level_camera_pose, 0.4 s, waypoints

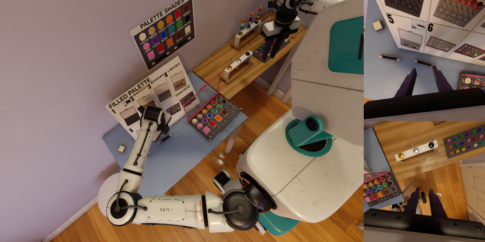R 325 625 609, 0 100 0, 97 0 23, 30. L -200 767 293, -11 99 8, 52 -1 86, 50. Base. Camera 857, -12 90 43, 99 13 0
R581656402500600500597500523030 L450692323489599508552499586050 B500500500

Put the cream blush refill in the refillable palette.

L416691312487599506540500592050
